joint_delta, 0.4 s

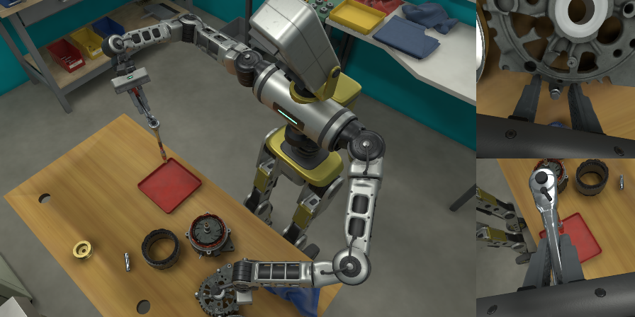R joints 77 91 -64 95 -50 91 -70, 367 -387 379, 11 64 -76, 98 -18 -1, 13. L joints 63 36 -94 81 -109 68 10, 458 192 29, -1 0 -100, -63 -78 1, 33. Torso joints 473. Base. Camera 655 383 1176, -39 -43 -82, -74 68 0

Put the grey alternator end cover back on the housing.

R501500501499502501500487 L490494498486495489497500 B500500500
